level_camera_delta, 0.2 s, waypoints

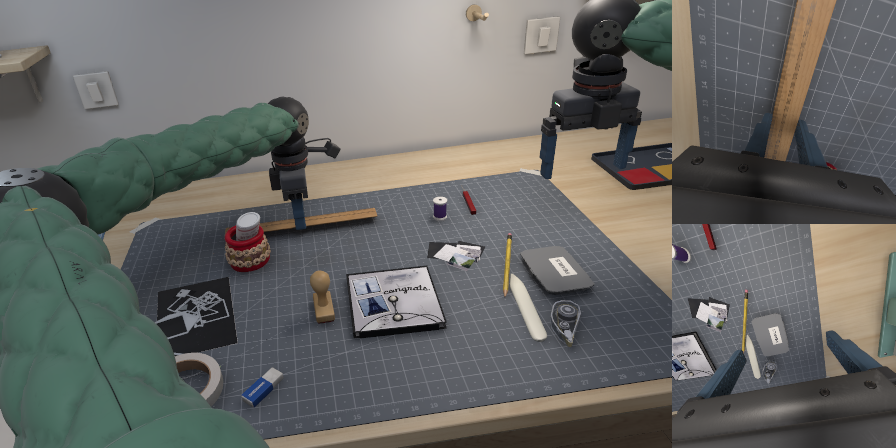R 357 391 752, 0 100 0, 99 0 11, 110. L -125 542 912, 0 100 0, 11 0 -99, 33. Camera 1371, -5 52 85, 100 9 0

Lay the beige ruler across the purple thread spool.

R500499499500500500500 L528470513500500500467
